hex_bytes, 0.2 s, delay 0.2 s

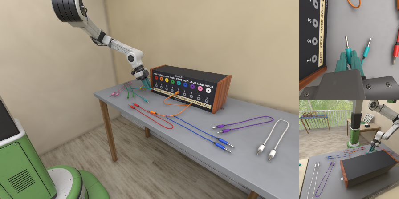R -23 353 917, 40 90 -14, -51 9 -86, 13. Base. Camera 1289, -2 45 90, 100 3 0

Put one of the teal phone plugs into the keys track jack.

8AF8617929427D14A5FF0800800800
